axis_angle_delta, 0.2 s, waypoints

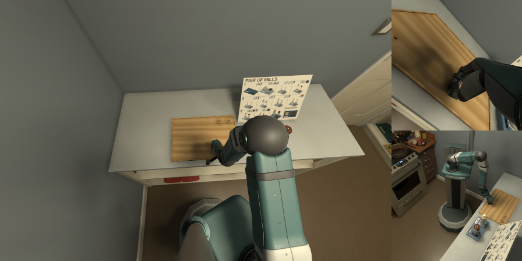R 220 455 27, 0 0 -100, 36 93 0, 17, tips 15 30 124, 24 60 125, 6 64 125. Base. Head 62 62. Camera -30 230 885, 22 42 -88, 88 -47 0

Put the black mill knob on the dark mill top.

position: 0.9 -0.2 2.0; rotation: -0.01 0.00 -1.00 1.0; gripper: 0.3; thumb: 0.1 0.7 -0.2; index: 0.0 -0.4 -0.1; middle: 0.0 -0.4 -0.2
base: 0.0 0.0 0.0
